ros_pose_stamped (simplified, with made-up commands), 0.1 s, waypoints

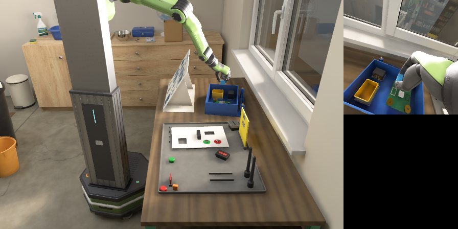R 154 -708 169, 27 -2 -96, -1 -100 2, 11, tips 15 28 124, 15 64 125, 6 44 63, -10 43 55. Base. Camera -1429 -763 825, 85 20 -49, 22 -98 -2
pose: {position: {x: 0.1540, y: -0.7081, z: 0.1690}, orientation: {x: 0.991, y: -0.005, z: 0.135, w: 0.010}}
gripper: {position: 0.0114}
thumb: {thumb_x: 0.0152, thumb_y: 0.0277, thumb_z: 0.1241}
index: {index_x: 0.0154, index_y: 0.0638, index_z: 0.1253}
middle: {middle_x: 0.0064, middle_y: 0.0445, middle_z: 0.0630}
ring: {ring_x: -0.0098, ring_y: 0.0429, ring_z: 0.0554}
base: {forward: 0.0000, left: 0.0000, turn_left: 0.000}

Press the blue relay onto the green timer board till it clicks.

pose: {position: {x: 0.1463, y: -0.7112, z: 0.1702}, orientation: {x: 0.992, y: 0.000, z: 0.129, w: 0.001}}
gripper: {position: 0.0000}
thumb: {thumb_x: 0.0159, thumb_y: 0.0382, thumb_z: 0.1214}
index: {index_x: 0.0173, index_y: 0.0531, index_z: 0.1223}
middle: {middle_x: 0.0063, middle_y: 0.0445, middle_z: 0.0629}
ring: {ring_x: -0.0098, ring_y: 0.0421, ring_z: 0.0562}
